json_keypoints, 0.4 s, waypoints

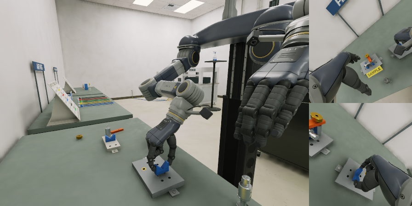R 457 136 901, 1 0 -100, 100 -1 1, 24, tips 15 20 124, 16 73 125, 6 45 62, -10 42 56, -22 41 51. L 374 359 1078, 0 0 -100, -100 0 0, 96, tips 15 12 123, 21 -106 124, 4 -106 125, -13 -107 122, -28 -104 102. Base. Camera 660 497 1178, -44 -87 -21, -89 46 -2
{"right": {"points": [456.4, 136.1, 1021.0, 434.9, 136.2, 900.8, 479.3, 135.8, 901.1], "thumb": [15.4, 19.7, 124.2], "index": [15.7, 73.5, 125.2], "middle": [6.1, 44.8, 62.5], "ring": [-9.9, 42.3, 56.0], "little": [-21.8, 41.4, 50.8]}, "left": {"points": [374.4, 358.9, 1197.6, 316.0, 358.6, 1077.7, 432.0, 358.7, 1077.4], "thumb": [15.1, 12.0, 123.1], "index": [21.1, -105.7, 124.2], "middle": [4.0, -106.2, 125.3], "ring": [-12.5, -106.9, 121.5], "little": [-28.1, -104.4, 102.2]}, "base": [0.0, 0.0, 0.000]}

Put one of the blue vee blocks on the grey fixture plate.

{"right": {"points": [457.3, 135.9, 1013.0, 442.5, 136.0, 893.0, 471.7, 136.0, 893.0], "thumb": [16.3, 33.3, 121.5], "index": [17.1, 59.8, 122.3], "ring": [-10.1, 41.8, 56.4], "little": [-20.9, 40.1, 52.1]}, "left": {"points": [374.5, 358.2, 1197.8, 316.3, 358.0, 1077.9, 432.3, 358.1, 1077.7]}, "base": [0.3, 0.3, 0.000]}
